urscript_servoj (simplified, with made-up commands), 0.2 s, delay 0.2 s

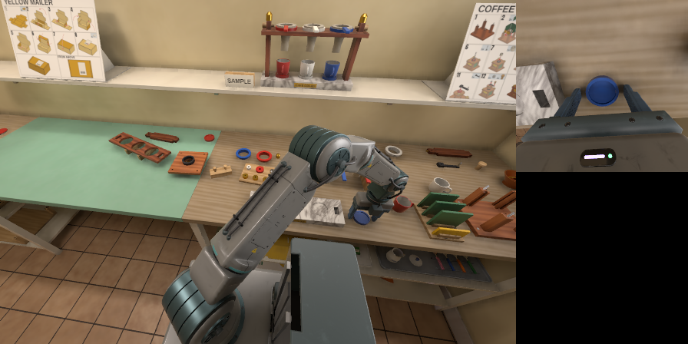R joints 129 51 -21 80 20 53 -65, -419 -373 877, 0 0 -100, -100 1 0, 78. Torso joints 520. Base. Head -83 46. Camera -67 70 1533, 8 -69 -72, -99 -12 0
servoj([2.2587, 0.8870, -0.3594, 1.3963, 0.3446, 0.9208, -1.1258])
rq_move(73)
set_torso([0.520])
set_base([0.000, 0.000, 0.0000])
set_head([-1.4490, 0.7998])

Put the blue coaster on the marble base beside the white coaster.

servoj([2.2547, 0.8918, -0.3624, 1.3879, 0.3373, 0.9280, -1.1259])
rq_move(145)
set_base([0.000, 0.000, 0.0001])
